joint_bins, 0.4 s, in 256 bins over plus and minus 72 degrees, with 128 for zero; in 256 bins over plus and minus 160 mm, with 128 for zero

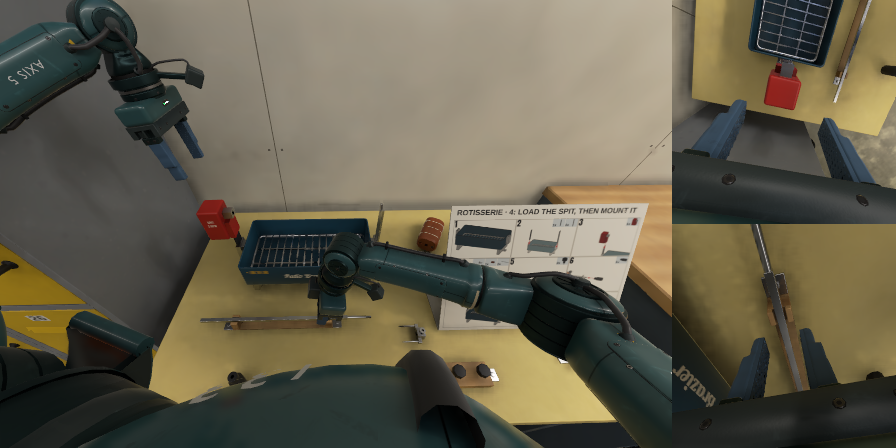R joints 64 -1 -93 84 70 -73 -24, 347 137 61, -8 21 -97, -94 -34 0, 32. L joints 103 77 -83 94 -79 104 -51, 423 432 348, 4 -13 -99, -94 -33 0, 72. Torso joints 479. Base. Head 18 44. Camera 107 26 591, 68 22 -69, 31 -95 0

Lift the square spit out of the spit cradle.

123 124 125 119 125 132 126 61 128 128 128 128 128 128 128 167 128 128 128 128 128 128
